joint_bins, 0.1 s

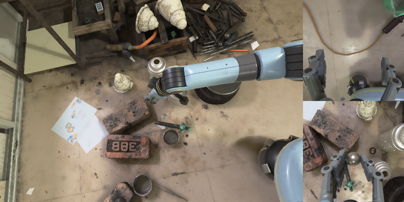R joints 31 32 78 19 -59 33, 572 -527 234, 36 -24 -90, -57 -82 -1, 30. L joints 43 0 98 0 -115 0, 555 241 345, -3 0 -100, 0 -100 0, 104. Torso joints 8. Camera 548 -239 931, 4 -35 -94, -98 18 -11

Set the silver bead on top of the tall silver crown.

128 136 122 136 130 130 55 128 128 128 128 128 128 255 128
